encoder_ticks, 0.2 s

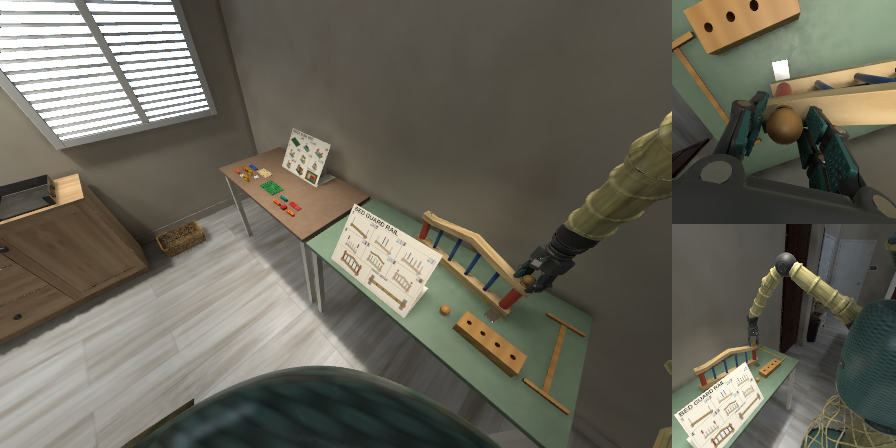R joints 124 7 -17 94 20 -32 34, 762 -442 218, 0 0 -100, 92 39 0, 47. Torso joints 790. Base. Camera 128 28 884, 69 26 -68, 35 -94 0
3461,2130,1849,3116,2273,1684,2438,47,790,0,0,2048

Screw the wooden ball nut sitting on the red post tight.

3474,2176,1895,3116,2149,1696,2230,47,790,0,0,2048
